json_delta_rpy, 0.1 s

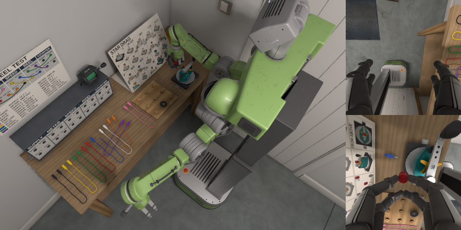R 528 -169 128, -1 0 -100, -99 -17 1, 16, tips 19 -16 146, 18 16 146, -18 6 143, -18 -6 143. L 150 567 190, 1 -1 -100, 100 0 1, 126, tips 18 74 147, 18 -74 147, -18 -74 147, -18 74 147. Base. Camera -26 639 1309, 26 -39 -88, -79 -62 4

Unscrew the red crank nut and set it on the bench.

{"right": {"position": {"x": 7.9, "y": 5.0, "z": -6.1}, "rotation": {"roll": 0.0, "pitch": 0.0, "yaw": -10.5}, "grip": 0.01}}
